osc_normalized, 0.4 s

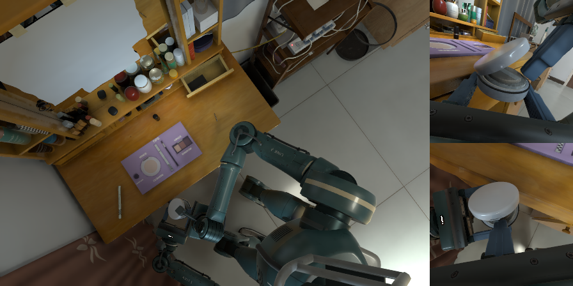R 378 33 32, 40 5 -91, 11 -99 0, 0. L 412 34 -6, 11 -99 -1, -99 -11 1, 72. Base. Camera 358 -130 1097, 4 -10 -99, -91 -43 1

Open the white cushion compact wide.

[-0.202, 0.004, 0.014, 0.036, -0.246, 0.037, 0.55, -0.127, 0.046, 0.000, 0.000, 0.000, 0.000, -0.14, 0.001, -0.002, -0.002]
